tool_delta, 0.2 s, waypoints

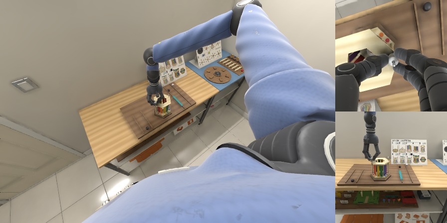R -92 703 574, -2 100 -3, -96 -3 -27, 7, tips 0 -15 176, 15 14 178, -15 14 177. Base. Head -20 55. Camera 889, 0 82 57, 100 0 0

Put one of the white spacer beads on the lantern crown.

R500500500500500500501t500499500i500501500m500501500 B500500500 E501500
